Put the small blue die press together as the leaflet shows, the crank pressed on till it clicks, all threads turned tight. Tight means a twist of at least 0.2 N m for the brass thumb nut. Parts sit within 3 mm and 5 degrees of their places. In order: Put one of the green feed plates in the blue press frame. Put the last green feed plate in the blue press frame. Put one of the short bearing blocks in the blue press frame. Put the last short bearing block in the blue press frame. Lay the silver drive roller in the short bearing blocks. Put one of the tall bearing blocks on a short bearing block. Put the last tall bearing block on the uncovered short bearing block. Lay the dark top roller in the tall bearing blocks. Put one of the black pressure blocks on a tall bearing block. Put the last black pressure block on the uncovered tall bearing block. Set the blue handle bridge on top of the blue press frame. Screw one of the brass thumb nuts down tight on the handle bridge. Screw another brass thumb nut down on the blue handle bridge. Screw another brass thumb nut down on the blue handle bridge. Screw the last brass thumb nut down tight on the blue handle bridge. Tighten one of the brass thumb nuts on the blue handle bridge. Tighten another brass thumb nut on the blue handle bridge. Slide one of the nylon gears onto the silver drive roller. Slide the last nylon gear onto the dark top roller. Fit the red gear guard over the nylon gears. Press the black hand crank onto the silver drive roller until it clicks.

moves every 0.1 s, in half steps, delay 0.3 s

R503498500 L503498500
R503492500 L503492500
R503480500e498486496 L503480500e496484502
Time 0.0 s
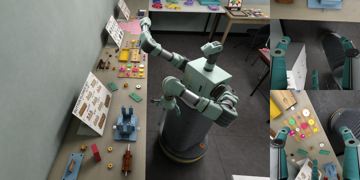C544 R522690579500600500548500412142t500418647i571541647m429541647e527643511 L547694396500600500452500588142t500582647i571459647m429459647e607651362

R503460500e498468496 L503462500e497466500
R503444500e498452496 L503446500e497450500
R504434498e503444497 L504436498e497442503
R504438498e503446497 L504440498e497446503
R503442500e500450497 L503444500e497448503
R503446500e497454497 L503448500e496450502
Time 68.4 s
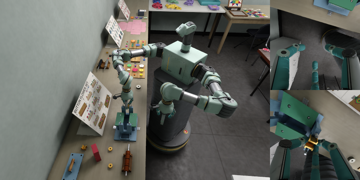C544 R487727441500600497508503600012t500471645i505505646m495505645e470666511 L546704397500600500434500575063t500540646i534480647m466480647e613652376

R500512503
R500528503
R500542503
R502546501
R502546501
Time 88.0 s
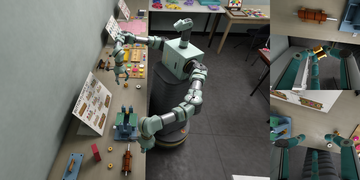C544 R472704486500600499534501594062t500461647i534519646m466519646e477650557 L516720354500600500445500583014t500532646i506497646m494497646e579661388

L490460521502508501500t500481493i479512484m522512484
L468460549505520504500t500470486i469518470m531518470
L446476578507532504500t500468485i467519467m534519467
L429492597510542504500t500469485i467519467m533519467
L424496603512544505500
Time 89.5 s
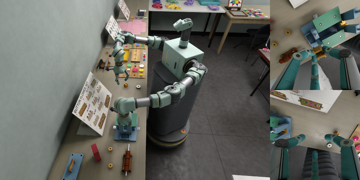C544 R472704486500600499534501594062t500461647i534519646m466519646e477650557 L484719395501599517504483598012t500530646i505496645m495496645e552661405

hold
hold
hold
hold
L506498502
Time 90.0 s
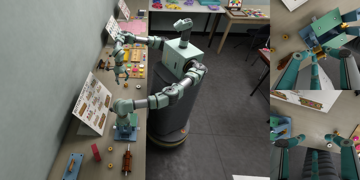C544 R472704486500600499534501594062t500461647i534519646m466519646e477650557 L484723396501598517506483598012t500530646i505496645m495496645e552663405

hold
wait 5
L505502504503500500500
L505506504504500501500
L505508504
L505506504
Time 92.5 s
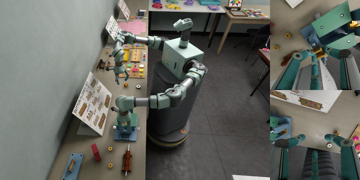C544 R472704486500600499534501594062t500461647i534519646m466519646e477650557 L484728397499600503506498600012t500530645i505496645m495496645e556663401

L503546503
L503546503
L503544503
L503540503
L503528503
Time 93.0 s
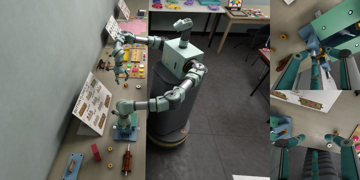C544 R472704486500600499534501594062t500461647i534519646m466519646e477650557 L484737397499600503506498600012t500530645i505496645m495496645e555668401

L503516503
hold
L503500503
hold
hold
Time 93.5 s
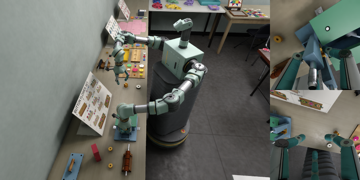C544 R472704486500600499534501594062t500461647i534519646m466519646e477650557 L484745397499600503506497600012t500530645i505496645m495496645e555673402

hold
R498482511500502500500t500497500i502502500m498502500 Lt500484494i481511486m519512486
R493470526500506500500 Lt500499500i499500500m501500500
R482480558500516500500 Lt500501500i501499500m499499500
R471504589500526500500 L502494504t500502500i502499500m498499500
R461526612500532500500 Lt500503499i503499499m497499499
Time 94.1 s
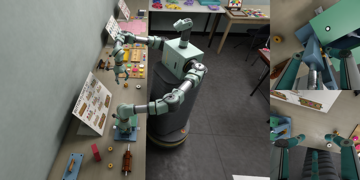C544 R472702487500600499535501594065t500459647i535520646m465520646e478649558 L484745397499600503506497600014t500531646i506496646m495496646e555673402

R458534619500534500500 Lt500508500i510495500m490495500
R459534621500534500500 Lt500518500i524487500m475486500
R459534621500536500500 L503492503t500514501i524487501m475487501
R460534619500536500500 L504478501t500507500
R460534619500536500500 L504458501t500498500
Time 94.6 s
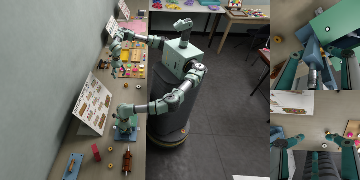C544 R463707510500600499555501583067t500458647i536521646m464521646e476653580 L484745397499600503506498600035t500541646i515490646m485490646e555673402

R459532618502534501500 L504440501t500495500
R458532619503534500500 L504430501t500494501
R459534618501534498500 L503418500t500493501i501500500
R459534618500534500500 L502412501t500495500
R459534618500534500500 L502420501
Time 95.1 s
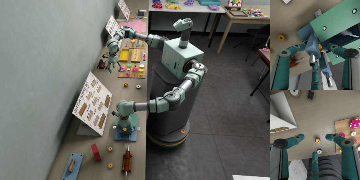C544 R455714533499600499574501567067t500458647i536521646m464521646e479658598 L484738397499600502506498600065t500545646i533481647m466481647e555670401

R459532618502536501500 L504442501
R459532618502536501500 L503466500
R460532616502534501500 L503486500
R460534616500534500500
R459532618500534500500
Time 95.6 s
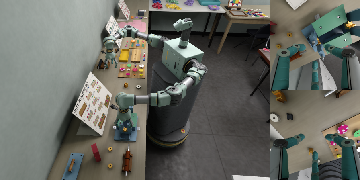C544 R443723563500600499591500543067t500458647i536521646m464521646e488664618 L484721397499600502506498600062t500539646i534481647m466480647e556659402

R459532618502534501500
R460532616502534501500
R460532616502536501500
R462534615500534500500
R464536606502532501500
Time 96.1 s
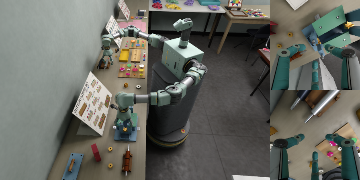C544 R434731589500600499598500517067t500458647i536521646m464521646e494669627 L484721397499600502506498600062t500539646i534481647m466480647e556659402

R470538590502526501500
R481538555502518501500
R492532525
R499520504
hold
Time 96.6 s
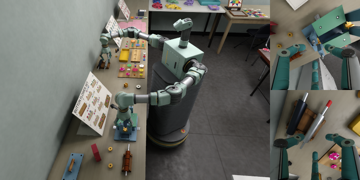C544 R426740611500600499600500495067t500458647i536521646m464521646e494673628 L484721397499600502506498600062t500539646i534481647m466480647e556659402

R504498498
hold
hold
hold
hold
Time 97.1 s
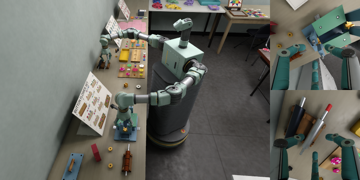C544 R425743612500600500600500493067t500458647i536521646m464521646e494674628 L484721397499600502506498600062t500539646i534481647m466480647e556659402

R504496498 L504498498
R505496497 L504498495
hold
L504498498
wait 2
Rt500499500i490494501m510494501
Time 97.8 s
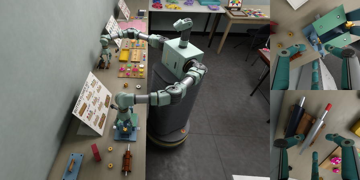C544 R425743612500600500600500494067t500458647i536521646m464521646e494674628 L484721397499600502506498600062t500539646i534481647m466480647e556659402

Ri491494502m509494502
Ri491494502m509494502
Rt500499500i489493500m511493500
Ri488493499m512493499
Ri489494498m511494498
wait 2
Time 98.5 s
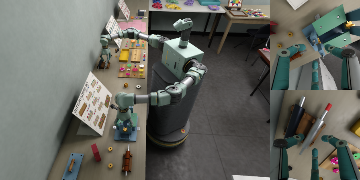C544 R425743612500600500600500494046t500457647i522512648m478512648e494674628 L484721397499600502506498600062t500539646i534481647m466480647e556659402

hold
R503514500
R504534501
R504548501
R504546501
R503534500
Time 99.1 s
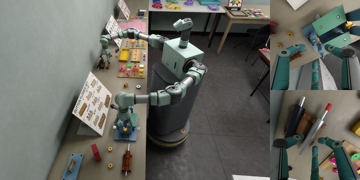C544 R425743612500600500600500494036t500457647i515509646m485509646e494674628 L484721397499600502506498600062t500539646i534481647m466480647e556659402

R503522500
R504510498
R504502498
hold
hold
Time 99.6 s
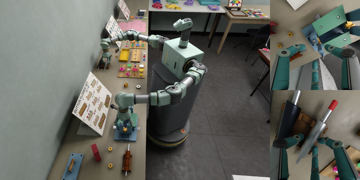C544 R425753612500600500600500493036t500457647i515509646m485509646e493679627 L484721397499600502506498600062t500539646i534481647m466480647e556659402

Rt500505500i496498500m504498500
hold
Rt500505500i496498500m504498500
Rt500505500i496497500m504497500
Rt500505500i496497500m504497500
Rt500505500i496497500m504497500
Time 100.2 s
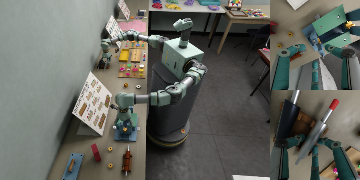C544 R426754612500600500600500494029t500461647i512507647m488507647e493679627 L484721397499600502506498600062t500539646i534481647m466480647e556659402

Rt500499500i495497500m505497500
Ri494496499m506496499
Rt500502499i497497498m503497498
Rt500514496i487491490m513491490
Rt500524492i476485480m524485480
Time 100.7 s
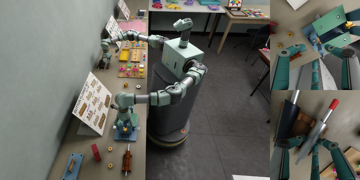C544 R426754612500600500600500494022t500462647i508506648m492506648e493679627 L484721397499600502506498600062t500539646i534481647m466480647e556659402

Rt500530488i470481472m530481472
hold
Rm528482474
Ri472482474
hold
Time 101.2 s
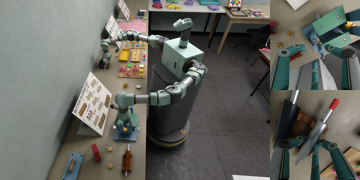C544 R426754612500600500600500494016t500466646i505505646m495505646e493679627 L484721397499600502506498600062t500539646i534481647m466480647e556659402

hold
hold
hold
R504490498
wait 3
R503474500 L506478500
R503458500 L506456500
R503440500 L506432500
R504434498 L506422500
R504422498 L504430501
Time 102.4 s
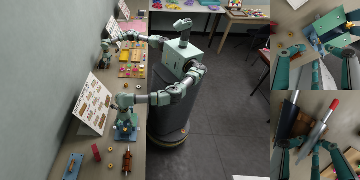C544 R426753612500600500600500493016t500466646i505505646m495505646e494678627 L484719397499600502506498600062t500539646i534481647m466480647e556657402

R503420497 L503446500
R503432497 L504470498
R503452497
hold
hold
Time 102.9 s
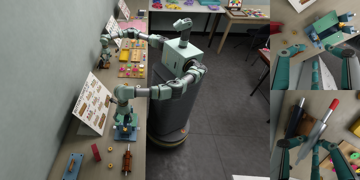C544 R426739612500600500600500493016t500466646i505505646m495505646e495672629 L484705397499600502506498600062t500539646i534481647m466480647e555650405

hold
hold
R504490498
L506498500
R504490498
hold
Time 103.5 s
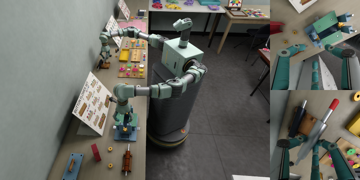C544 R426735612500600500600500494016t500466646i505505646m495505646e495671629 L484705397499600502506498600062t500539646i534481647m466480647e555649405

L506498500
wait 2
B501502500
B505508500
L505498497500500500500 B510518500
B515528501
B520536502
B525543502
B529550501
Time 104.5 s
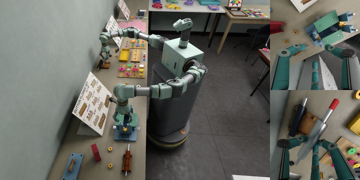C544 R425736608500600499600500493016t500466646i505505646m495505646e494671621 L484704393499600502506498600062t500539646i534481647m466480647e555650397

B531555501
B533558502
B534560502
B534560502
B533559502
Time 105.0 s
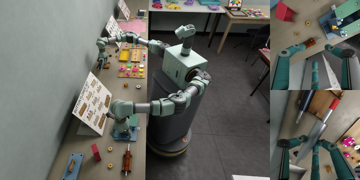C544 R423735576500600500600500494016t500466646i505505646m495505646e491671590 L483705361499600502505498600062t500539646i534481647m466480647e554650366

B532556502
B529551502
B525545501
B521538501
B517530501
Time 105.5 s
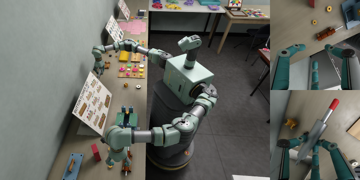C544 R420735539500600500600500495016t500466646i505505646m495505646e489671554 L482705325499600502504498600062t500539646i534481647m466480647e553649331

B512521501
B507511500
hold
L503496508
hold
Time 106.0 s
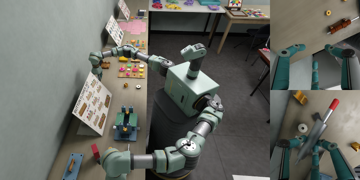C544 R419735520500600500600500495016t500466646i505505646m495505646e488671539 L481705306499600503504497600062t500539646i534481647m466480647e553649316

hold
hold
hold
hold
hold
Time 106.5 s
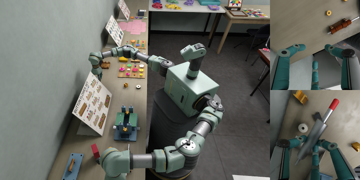C544 R419735520500600500600500495016t500466646i505505646m495505646e488671538 L481704306499600502504498600062t500539646i534481647m466480647e552649315

hold
R505468504 L505482510504500501500t500492500i492504500m508504500
R505440510 L506470521511500499500t500488500i489506500m511506500
R505412531 L507482551527500499500t500488500i489506500m511506500
R510398556 L509510582542500497500t500498500i496502499m504502499
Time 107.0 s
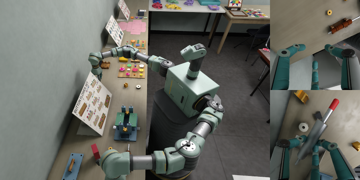C544 R419735520500600500600500495016t500466646i505505646m495505646e488671538 L481705306499600502504498600062t500539646i533481647m466481647e552649315

R510390574 L510534604554502496500t500489496i486508494m515509494
R513386577 L510538611558502497500t500498500i497502499m503502499
R523386559 L508540613559502499500t500488496i486508494m514508494
R539390531 L508540613561500497500t500502502i504498503m496498503
R555420476 L508542616561502497500t500496499i495503499m506503499
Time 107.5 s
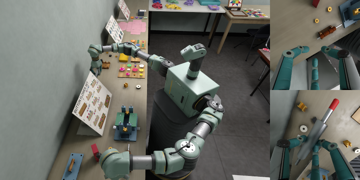C544 R420717530500600500600500495016t500466646i505505646m495505646e490663540 L481705322501596528504472596029t500524645i519489644m481489645e552655314

R567456426 L508540616561500497500t500504503i507496504m493496504
R570488391 L508542616561502497500
R569502380 L507542614561500497500m494497502
R568508379 L508544616561502497500
R568510379 L508542616559500496500t500501500
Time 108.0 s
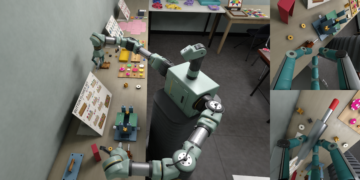C544 R429701529500600500600500495016t500466646i505505646m495505646e497660546 L482714349503573568504432573024t500522646i516490645m484490645e551674312

R568510379 L508538610555500497500
R568508379 L508534597548500497500
R569508377 L507524575535500499500
R569508377499502502500 L505514549521500500500
R568510379e462496459 L505502525510500501500
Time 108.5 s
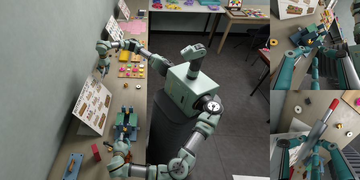C544 R444704503500600500600500495016t500466646i505505646m495505646e496662546 L483723375506537593502407537031t500524647i520488647m479488647e550697317

R568510379e455492448
R568510379e450492438
R568510379
R566510380
R566508380
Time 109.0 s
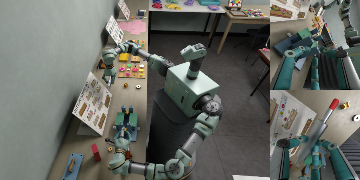C544 R456707479499600500600501494016t500466646i505505646m495505646e490662540 L483725384506524597502403524032t500524647i520488647m479488647e550703320

R566508380
R569510380
R568510382
R566508380
R565508382500502500500
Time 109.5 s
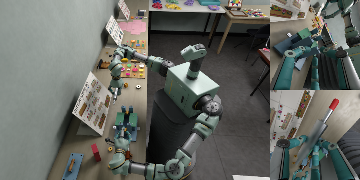C544 R472711450499600500600501494016t500466646i505505646m495505646e476662517 L483725384506524597502403524032t500524647i520488647m479488647e550703320

R564512386
R553528411
R537542439
R519544472
R508536491
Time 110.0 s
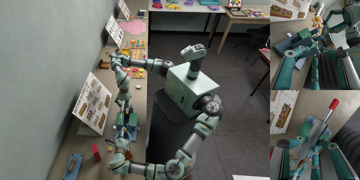C544 R486715424500600501600500493016t500466646i505505646m495505646e468665488 L483725384506524597502403524032t500524647i520488647m479488647e550703320

R503520503
hold
hold
R503492500
hold
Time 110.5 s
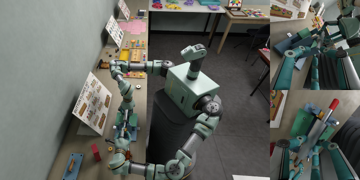C544 R489724419500600501600500493016t500466646i505505646m495505646e468671484 L483725384506524597502403524032t500524647i520488647m479488647e550703320

hold
hold
R502494501 L503498503
R502496501 L502498504
hold
L503496503
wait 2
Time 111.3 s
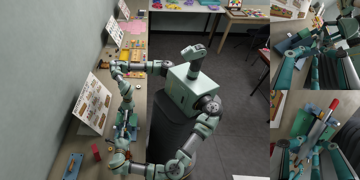C544 R489725419500600500600500493016t500466646i505505646m495505646e468671485 L483725384506524597502403524032t500524647i520488647m479488647e550703320

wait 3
L504498514
L506498526
L507498535503500500500
L507498532
L506498529
L506496524
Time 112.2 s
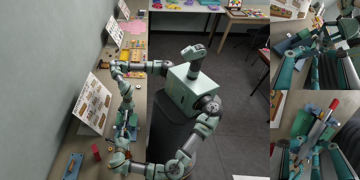C544 R489725419500600500600500493016t500466646i505505646m495505646e468671485 L483725386506524597502403524032t500524647i520488647m479488647e550704320

hold
hold
L503498503
hold
hold
